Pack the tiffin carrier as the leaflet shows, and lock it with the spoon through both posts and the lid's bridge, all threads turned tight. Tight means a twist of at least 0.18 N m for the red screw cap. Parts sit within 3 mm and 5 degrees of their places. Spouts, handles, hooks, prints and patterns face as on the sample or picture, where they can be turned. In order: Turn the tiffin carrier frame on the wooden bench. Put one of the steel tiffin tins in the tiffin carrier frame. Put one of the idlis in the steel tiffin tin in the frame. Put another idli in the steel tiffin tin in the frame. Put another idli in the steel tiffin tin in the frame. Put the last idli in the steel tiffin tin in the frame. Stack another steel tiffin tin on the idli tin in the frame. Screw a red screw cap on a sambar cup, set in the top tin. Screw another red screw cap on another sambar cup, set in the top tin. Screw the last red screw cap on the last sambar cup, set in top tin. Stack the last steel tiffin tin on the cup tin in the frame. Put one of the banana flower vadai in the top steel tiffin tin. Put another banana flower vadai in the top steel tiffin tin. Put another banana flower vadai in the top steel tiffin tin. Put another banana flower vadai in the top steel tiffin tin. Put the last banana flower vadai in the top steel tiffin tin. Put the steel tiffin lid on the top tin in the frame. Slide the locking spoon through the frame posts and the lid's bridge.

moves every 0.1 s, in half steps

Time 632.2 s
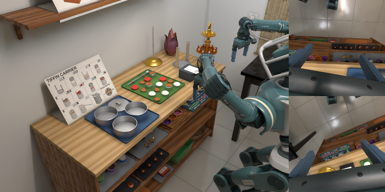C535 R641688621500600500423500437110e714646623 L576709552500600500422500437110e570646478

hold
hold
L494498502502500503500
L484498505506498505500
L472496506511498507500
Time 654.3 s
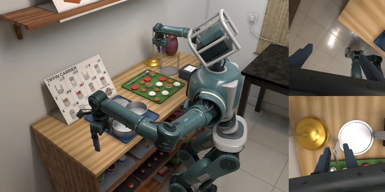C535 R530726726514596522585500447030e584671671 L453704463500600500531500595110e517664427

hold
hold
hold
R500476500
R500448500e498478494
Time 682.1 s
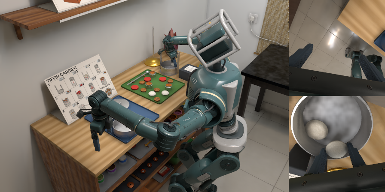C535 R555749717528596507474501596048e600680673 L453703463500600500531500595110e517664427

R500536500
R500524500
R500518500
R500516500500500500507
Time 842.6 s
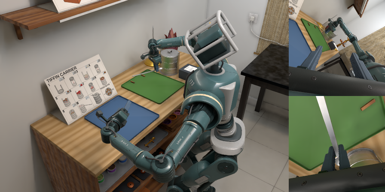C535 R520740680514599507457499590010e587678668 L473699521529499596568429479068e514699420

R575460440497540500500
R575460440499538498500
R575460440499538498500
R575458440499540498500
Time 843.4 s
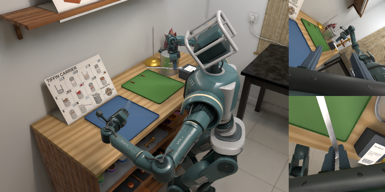C535 R549725656517599499508500600010e614683665 L473699521529499596568429479068e514699420

R526486478499514498500
R511494491499508498500
R502498499
hold
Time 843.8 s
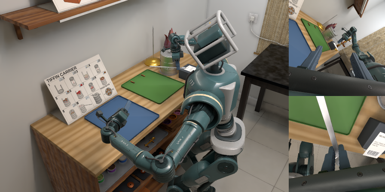C535 R554722652518598497517500598010e617684665 L473699521529499596568429479068e514699420

hold
B500499496
B499496484
B498493467
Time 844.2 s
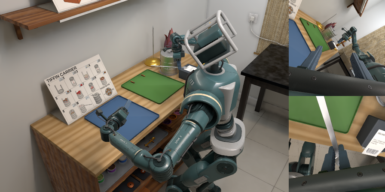C535 R558722654518598496520500598010e619683665 L473699526531499595567429477068e512699422

B498489452
B497487440
B497485433
B496485432
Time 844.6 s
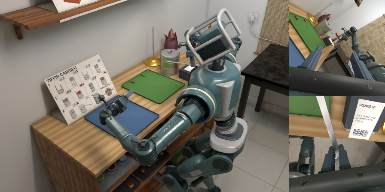C535 R584722662516598493538500593010e644683662 L477699552548499588562429466068e498699441

B496485435
B497487443
B498490455
B499494470
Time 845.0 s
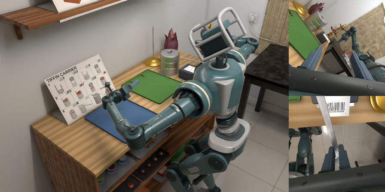C535 R607722666515598490552501586010e669684655 L484699574561500579556429456068e486699463

B499498488
hold
hold
hold
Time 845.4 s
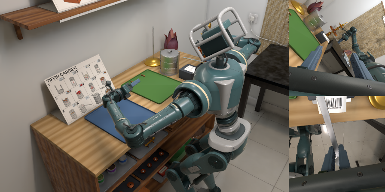C535 R608722666515598490553500585010e671683654 L484699574562499578555429456068e485699465

hold
hold
hold
R498498520 L510502513491502495503
R495498539 L521504527479504486500
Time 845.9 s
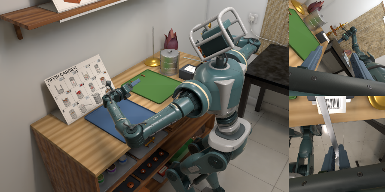C535 R608722667515598490553500585010e671683655 L485699575562500578554428457068e485699466

R491498547 L534508547466508476500
R492498542 L544510560456510469500
R495498526 L549510566451510467500
L551510566449508466500
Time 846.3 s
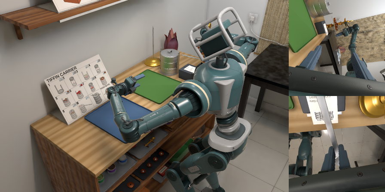C535 R607722675515598490553500585010e668682657 L494701587569510572535409479071e480700476

L551512566446506466500
L551512566444506467500
L551510566443506468500
L551510566443504468500
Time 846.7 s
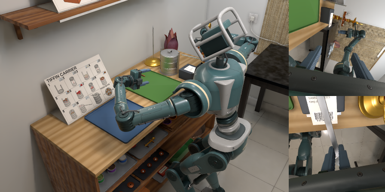C535 R607722675515598490553500585010e668682657 L505704602576520562511402518071e475698494

L551510566442502471500e487470588
L551510566444502473500e494470593
L550510565444502473500e501468596
L550510565442502474500e509474597
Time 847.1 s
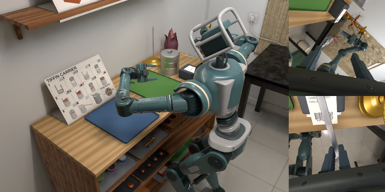C535 R607722675515598490553500585010e668682657 L514706614581527552495415552071e473692514

L550510565442500477500e516474596
L551510566440500478500
L551510566437498478500
L552508564438498479500
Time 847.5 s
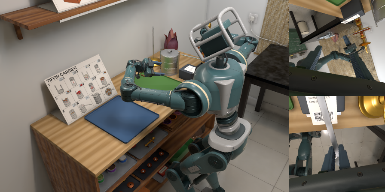C535 R607722676515598490553500585010e668682657 L526708630587532536481454587071e478687536

L549508560441498483500
L545508558445498484500
L536506546456498489500
L525504532469498493500
